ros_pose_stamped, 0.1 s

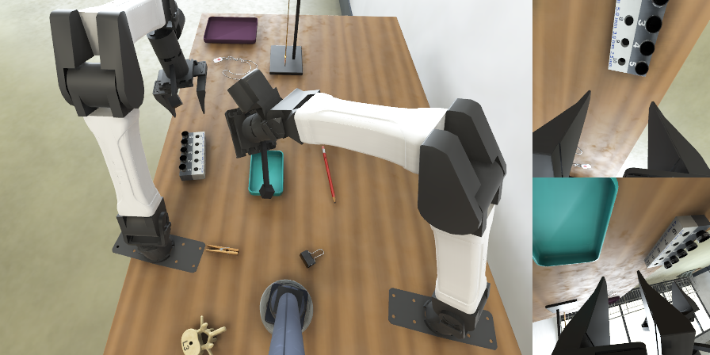R 308 163 879, 42 50 -76, -63 76 16, 40. L 393 342 887, 4 -10 -99, -29 95 -11, 75. Camera -93 16 1431, 52 13 -84, 24 -97 0
right_pose: {position: {x: 0.3084, y: 0.1632, z: 0.8789}, orientation: {x: -0.291, y: 0.891, z: 0.186, w: 0.295}}
right_gripper: {position: 0.0400}
left_pose: {position: {x: 0.3931, y: 0.3425, z: 0.8874}, orientation: {x: -0.149, y: 0.987, z: -0.052, w: 0.013}}
left_gripper: {position: 0.0750}

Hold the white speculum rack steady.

right_pose: {position: {x: 0.2990, y: 0.1984, z: 0.8733}, orientation: {x: -0.382, y: 0.852, z: 0.184, w: 0.309}}
left_pose: {position: {x: 0.3929, y: 0.3459, z: 0.8792}, orientation: {x: -0.149, y: 0.988, z: -0.040, w: -0.024}}
